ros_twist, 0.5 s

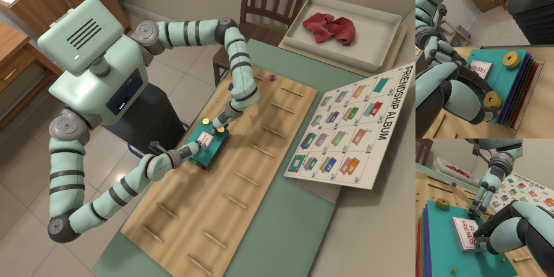R 510 -24 866, 0 48 -88, 62 69 38, 0, tips 12 35 103, 18 42 105, 3 41 104. L 546 77 860, 0 0 -100, 45 89 0, 22, tips 12 -21 104, 18 -57 105, 3 -54 104. Base. Camera 739 -164 1551, -29 24 -93, 84 53 -13

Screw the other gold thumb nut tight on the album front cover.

right_twist: {linear: {x: 0.000, y: 0.001, z: 0.000}, angular: {x: 0.00, y: 0.00, z: 0.00}}
right_gripper: {position: 0.000}
right_thumb: {thumb_x: 0.000, thumb_y: 0.000, thumb_z: 0.000}
right_index: {index_x: 0.000, index_y: 0.000, index_z: 0.000}
right_middle: {middle_x: 0.000, middle_y: 0.000, middle_z: 0.000}
left_twist: {linear: {x: 0.001, y: 0.003, z: -0.001}, angular: {x: 0.00, y: 0.01, z: 1.55}}
left_gripper: {position: 0.020}
left_thumb: {thumb_x: -0.001, thumb_y: -0.005, thumb_z: 0.000}
left_index: {index_x: 0.000, index_y: 0.006, index_z: 0.000}
left_middle: {middle_x: 0.000, middle_y: -0.001, middle_z: 0.002}
cmd_vel: {linear: {x: 0.000, y: 0.000}, angular: {z: 0.000}}
